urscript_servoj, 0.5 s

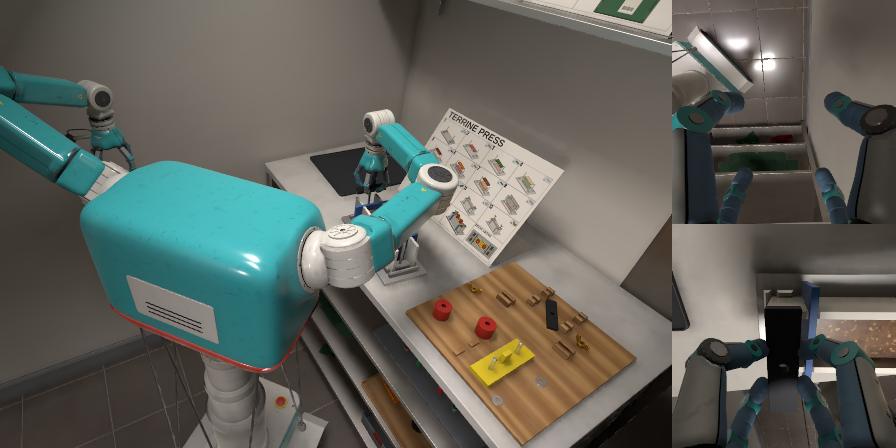R joints 84 42 -63 75 -93 97 52, 552 -185 148, 2 0 -100, -100 3 -2, 35, tips 0 -25 122, 23 0 123, 0 23 123, -26 0 122. L joints 40 135 -50 127 -59 68 103, 251 505 189, 0 0 -100, -7 100 0, 89, tips 0 51 123, 51 0 123, 0 -51 123, -51 0 123. Torso joints 436. Base. Camera -486 -428 831, 74 25 -62, 36 -93 6
servoj([1.4597, 0.7282, -1.1037, 1.3113, -1.6196, 1.6918, 0.8991]) # right
rq_move(184) # right
set_thumb([0.000, -0.025, 0.122]) # right
set_index([0.023, 0.000, 0.123]) # right
set_middle([0.000, 0.023, 0.123]) # right
set_ring([-0.026, 0.000, 0.122]) # right
servoj([0.7015, 2.3548, -0.8698, 2.2133, -1.0312, 1.1857, 1.8022]) # left
rq_move(75) # left
set_thumb([0.000, 0.051, 0.123]) # left
set_index([0.051, 0.000, 0.123]) # left
set_middle([0.000, -0.051, 0.123]) # left
set_ring([-0.051, 0.000, 0.123]) # left
set_torso([0.436])
set_base([0.000, 0.000, 0.0000])

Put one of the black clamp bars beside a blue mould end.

servoj([1.4395, 0.7317, -1.1107, 1.3302, -1.6358, 1.6692, 0.9071]) # right
rq_move(214) # right
set_thumb([0.000, -0.017, 0.119]) # right
set_index([0.012, -0.002, 0.119]) # right
set_middle([-0.002, 0.012, 0.118]) # right
set_ring([-0.013, -0.002, 0.117]) # right
rq_move(74) # left
set_thumb([0.000, 0.052, 0.123]) # left
set_index([0.052, 0.000, 0.123]) # left
set_middle([0.000, -0.052, 0.123]) # left
set_ring([-0.052, 0.000, 0.123]) # left
set_base([0.000, 0.000, 0.0001])
